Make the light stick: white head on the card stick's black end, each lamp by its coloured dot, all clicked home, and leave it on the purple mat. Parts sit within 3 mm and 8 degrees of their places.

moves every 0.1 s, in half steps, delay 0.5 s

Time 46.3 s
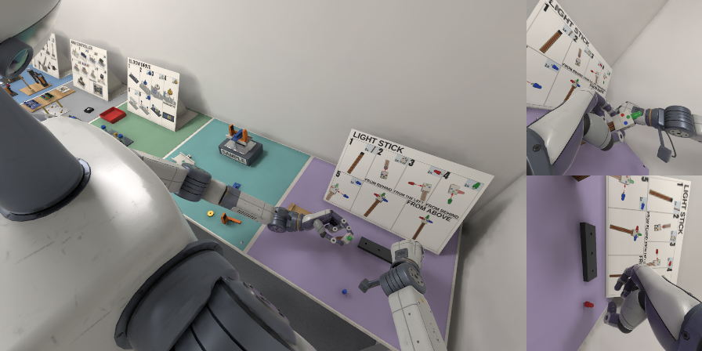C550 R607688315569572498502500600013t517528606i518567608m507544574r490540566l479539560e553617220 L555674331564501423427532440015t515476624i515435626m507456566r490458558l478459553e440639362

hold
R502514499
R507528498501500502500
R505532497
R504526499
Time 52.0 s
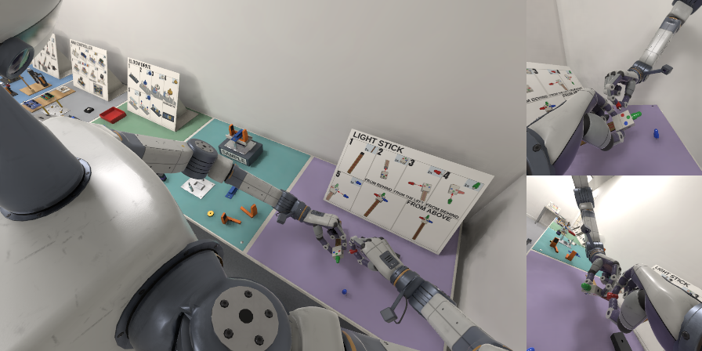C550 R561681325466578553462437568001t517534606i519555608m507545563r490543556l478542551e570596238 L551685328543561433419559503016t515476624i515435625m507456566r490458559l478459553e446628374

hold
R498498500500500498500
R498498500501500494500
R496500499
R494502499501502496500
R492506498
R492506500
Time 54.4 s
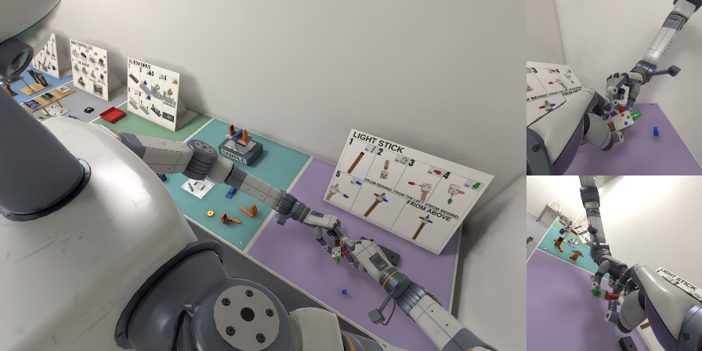C550 R556683324468578554460438567009t517529607i518561608m507545564r490543556l478541551e569597237 L551686328543562434419559503016t515476624i515435625m507456566r490458559l478459553e446628374

Rr500500502
Rr500500502l500500502
R502498500500500498500r500500502 L498500500
R513490499501500496500r500500502 L494500501501498502500
R522482495501498494500t500498500i500502500l501500501 L485502501503496505500
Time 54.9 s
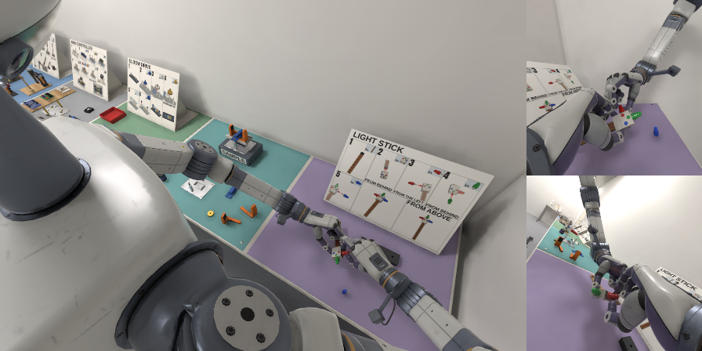C550 R556683324468578554460438567010t517529607i517565608m506543574r490540563l478539557e570597237 L551686328543562434419559503016t515476624i515435625m507456566r490458559l478459553e446628374

R516486492503498486500 L471506499504492509500
R502496490505498479500t500498500 L457510500506486516500
R490504489507496473500 L444510501509482521500
R483508486507496469500 L434512499511480523500t500492499i501506499
R481512485508496467500 L433512498511480523500t500491498i501507499m500499499r500500499
R481512483507496469500 L433512498511480523500t500490498i501509498m500499498r500499498l501499499
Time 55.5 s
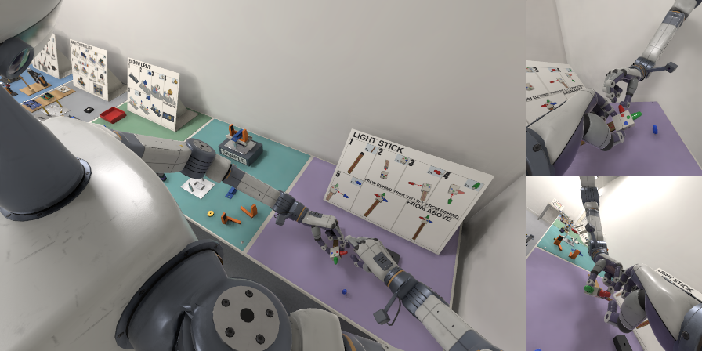C550 R559681324471579554458438567011t517529607i517566608m506543574r490540566l479539559e570596236 L549687328542564435418557502016t515476624i515435625m507456566r490458559l478459553e444628375

R484512482507496469500 L436512501511480523500t500489497i501511497
R486514482507496469500 L434514501512480526500t501488497i502513496r500499498l500499499
R490514481507496471500 L436514501512480526500m500500499l500500499
R493514480507496473500 L434514501511480523500
R493514480508498473500 L436514501511480523500i502512497
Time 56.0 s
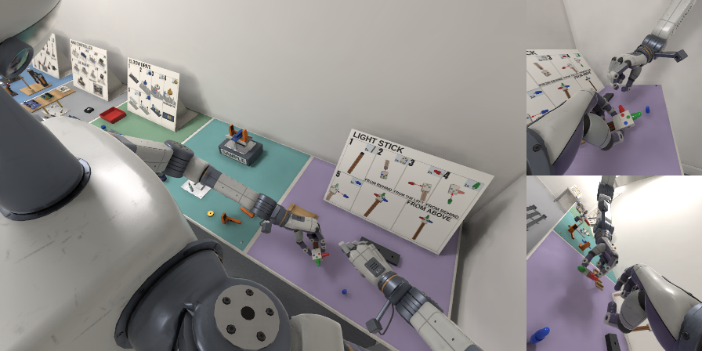C550 R557683321490580559441448561013t517527607i517567608m506544574r490540566l479539560e569594230 L534690328539577449409540491015t515475624i515435626m507456565r490458558l478459553e425633380

R491514479507498473500 L438516500510480525500t501490498i502510498
R493514480506496475500 L451516499508484527500t501488497i502512497
R496514481506496477500 L463516499504488528500
R498514481505498479500 L483516502499494531500
R500512482505498481500 L498516501494496532500t501490498i501511497
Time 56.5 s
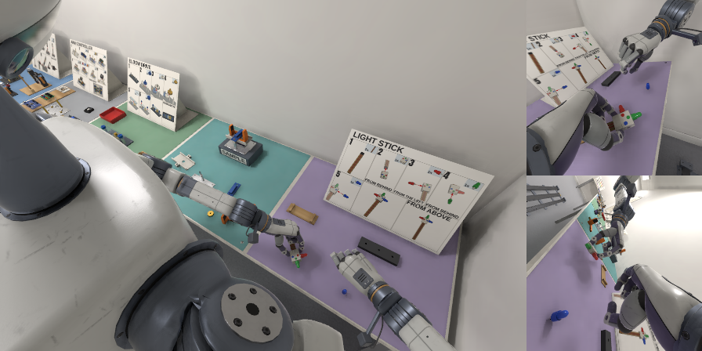C550 R554686316509577564426462556013t517527607i517567608m506544574r490540566l479539560e566594223 L516694329529589463405521477015t515475624i515435625m507455563r490457556l478458551e406641375

R500512482504498482500 L506514501492498533500t501489498i501512497
R500510482504498484500 L506514501492500535500t501490498i501511497
R500510484503498486500 L508508502492500535500t502488498i502512497
R499508485503498486500 L510504502491500537500t502487497i502512496
R501508488503498488500 L512498503489500536500
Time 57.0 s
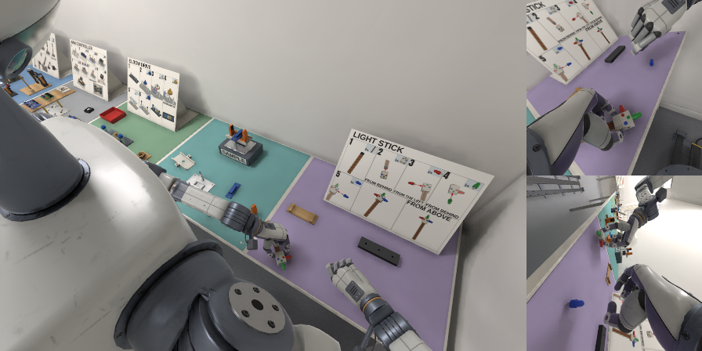C550 R553689311524569568418476553013t517527607i517567608m506544574r490540566l479539560e563595218 L506698330509595469406499467015t515475624i516435626m507455563r490457556l478458551e401643371

R501508488502498490500 L512494503489500536500
R500508490502500490500 L512492503491498539500
R500506490502500490500 L512494503491498539500t501489497i501511497
R500506490502498490500 L512494503491498539500t501490498i501510498
R502506490503498488500 L512496503491498539500t501492498i501508498
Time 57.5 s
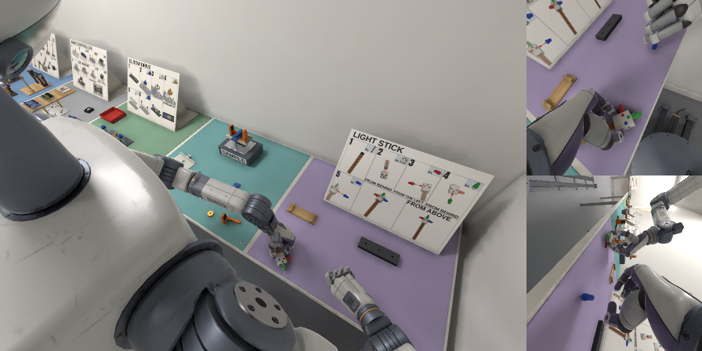C550 R554692307532563571415486550013t517527607i517567608m506544574r490540566l479539560e562596215 L506701330480590462412466468015t515475624i516435625m507455563r490457556l478458551e416640374

R500506490502500490500 L514496503491498539500t501490498i502510498
R500506490502500490500 L514498503491498539500t500492498i501509498
R500506490502498490500 L512498503491498537500t501490498i501510498e574468476
R500506490502498490500 L510498502492498533500t501489498i501511497e573464480
R500506492 L507500504494498525500t501490498i501510497e556468482
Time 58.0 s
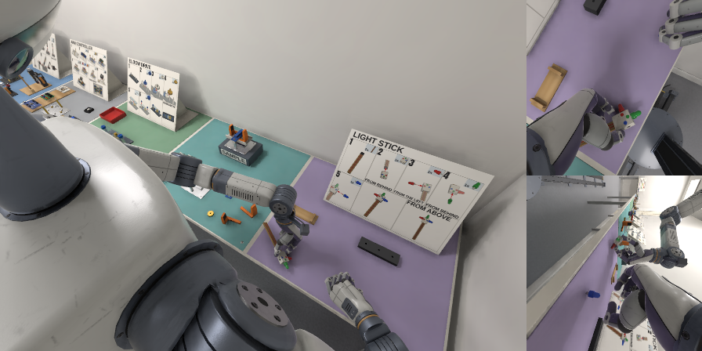C550 R554693304536559573413493549013t517527607i517567608m506544574r490540566l479539560e560597213 L508699330452574453429436471015t516475624i515435625m507455563r490457556l478458551e433637372

R499504496501500496500 L506500501496500518500t501494499i501505499e541476485
L504500501500500510500m500500501r500500501l500500501
R500500500500500498500 Lm500500502r500501501
Lr500501501
Lr500501501l501501501
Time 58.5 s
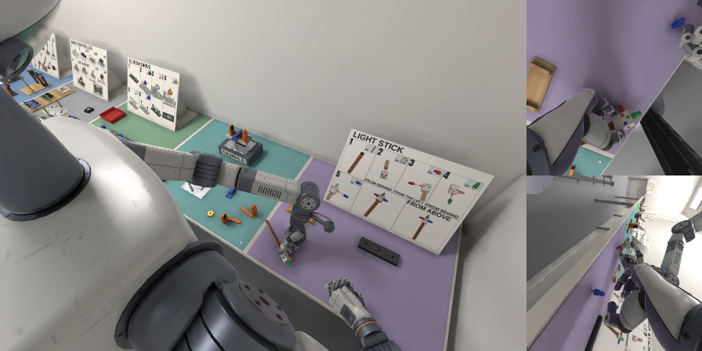C550 R555695302540554574412499548013t517527607i517567608m506544574r490540566l479539560e559598212 L510697330432551447455414476015t515476624i515436626m507455563r490457556l478458551e451630366

Lm500500501
R501508502
R503524505
R502534507500500502500
R501530506
R501516504
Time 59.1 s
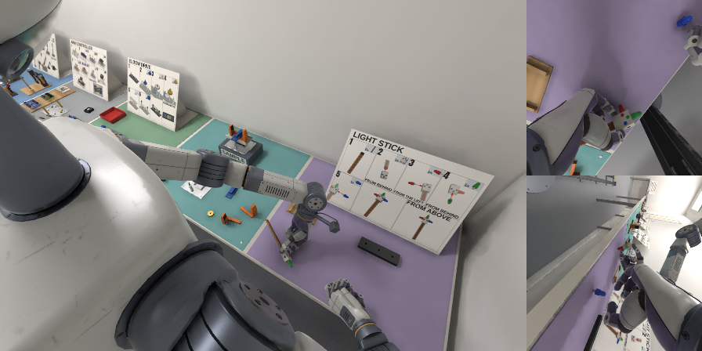C550 R555695301541553574412501548013t517527607i517567608m506544574r490540566l479539560e559598211 L511697331429546446460411477016t515476624i515435626m507455565r490458558l478459552e457626363

R500508500
hold
hold
Rt500505500i500495500
L500500500498500500500
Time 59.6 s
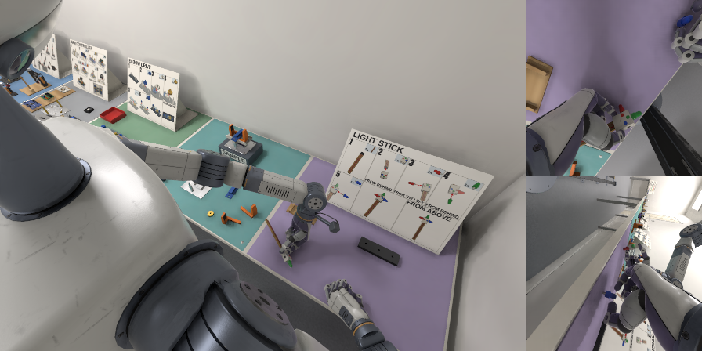C550 R555701303541553574412500548013t517527607i517567608m506544574r490540566l479539560e558603214 L511697331429546446460411477016t515476624i515435626m507455565r490458558l479459553e457626363

Ri500494500
Ri501494500
Rt500501500i501494500
Rt500502500i501494500
Rt500503500i500494500
